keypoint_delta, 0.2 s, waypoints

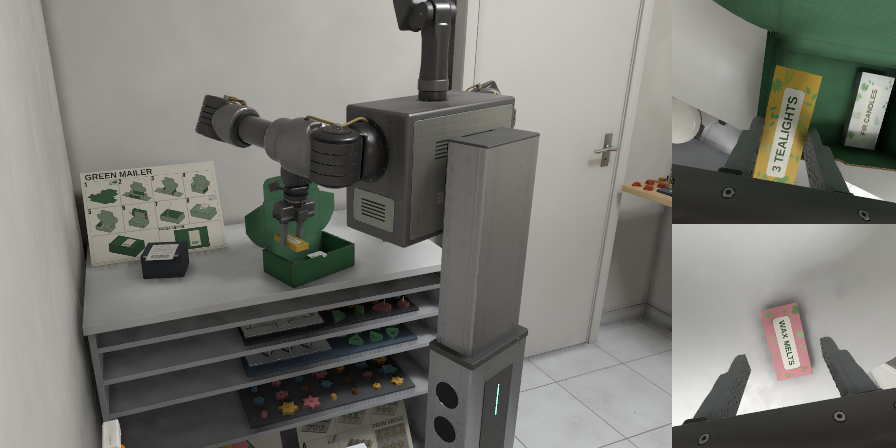R 203 647 1840, -21 98 0, -1 0 100, 72. L -133 598 1519, -13 98 16, 80 0 60, 40. Base. Camera 728, 0 34 94, 100 1 0

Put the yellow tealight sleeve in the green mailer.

R500500501 L540506541494500498504500501 B500500500
